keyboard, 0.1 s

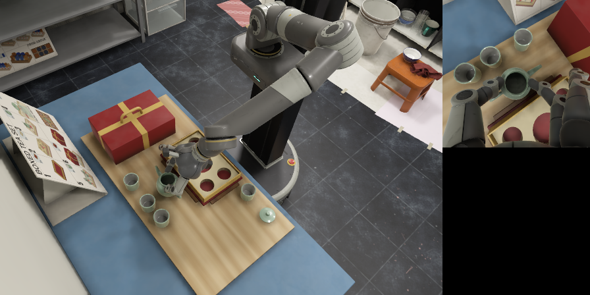R -93 1000 585, -54 84 0, -6 -4 100, 46, tips 0 -36 175, 30 110 169, 0 34 178, -30 111 168. Camera 1909, 6 81 58, 100 -8 0

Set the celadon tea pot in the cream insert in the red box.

> d2 r13 w2 q2 x15 index 0 -1 0
